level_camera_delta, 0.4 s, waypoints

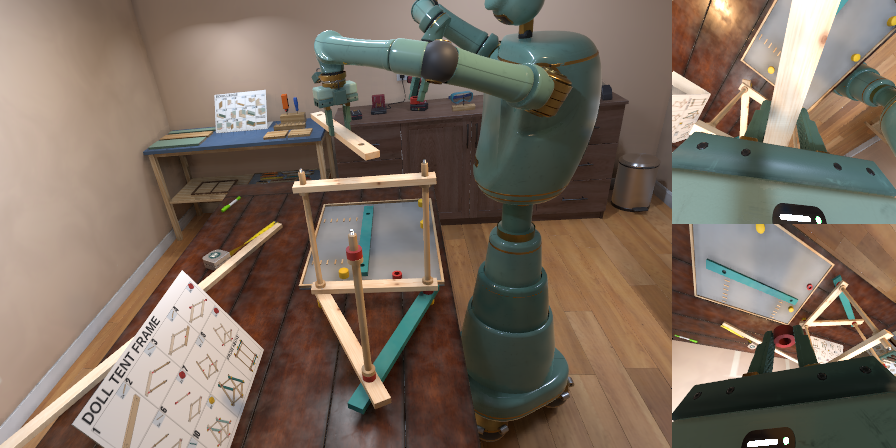R 204 334 1355, -32 92 -21, 56 0 -83, 27. L -33 361 1205, 0 100 0, 94 0 33, 37. Base. Camera 825, -6 48 88, 99 12 0

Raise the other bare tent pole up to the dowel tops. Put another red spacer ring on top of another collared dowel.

R500500499500500500474 L500500499500500500463 B500588498
